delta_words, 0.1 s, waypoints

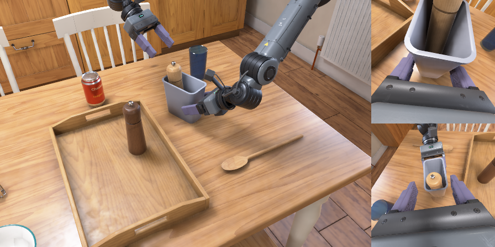R -81 470 892, 64 57 -51, -62 0 -78, 72. L 23 627 807, -66 54 52, 62 0 78, 74. Base. Camera 1444, -1 66 75, 100 1 0

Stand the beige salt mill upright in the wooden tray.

R down 1 tipaway 0 L right 1 down 3 away 1 ccw 1 close 10 B500500500
